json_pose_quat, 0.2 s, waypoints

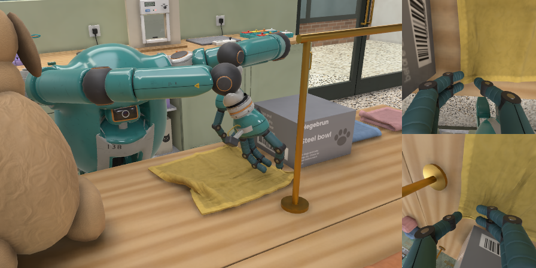R 631 215 53, 23 40 -89, -89 -28 -36, 25, tips 0 -21 146, 12 21 147, -12 20 147. L 412 235 40, 0 0 -100, 1 -100 0, 18, tips 0 18 146, 12 -17 147, -12 -17 146. Camera 1281 -290 463, -83 41 -38, 45 89 -3
{"right": {"position": [0.631, 0.215, 0.053], "rotation": [0.238, -0.799, 0.552, 0.021], "gripper": 0.025, "thumb": [0.000, -0.021, 0.146], "index": [0.012, 0.021, 0.147], "middle": [-0.012, 0.020, 0.147]}, "left": {"position": [0.412, 0.235, 0.040], "rotation": [0.002, -1.000, -0.003, 0.000], "gripper": 0.018, "thumb": [0.000, 0.018, 0.146], "index": [0.012, -0.017, 0.147], "middle": [-0.012, -0.017, 0.146]}}

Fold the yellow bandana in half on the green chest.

{"right": {"position": [0.634, 0.197, 0.071], "rotation": [0.219, -0.748, 0.625, 0.035], "gripper": 0.032, "thumb": [0.000, -0.025, 0.146], "index": [0.012, 0.025, 0.147], "middle": [-0.012, 0.024, 0.147]}, "left": {"position": [0.413, 0.224, 0.060], "rotation": [0.003, -1.000, -0.002, 0.000], "gripper": 0.029, "thumb": [0.000, 0.025, 0.146], "index": [0.012, -0.024, 0.147], "middle": [-0.012, -0.024, 0.146]}}
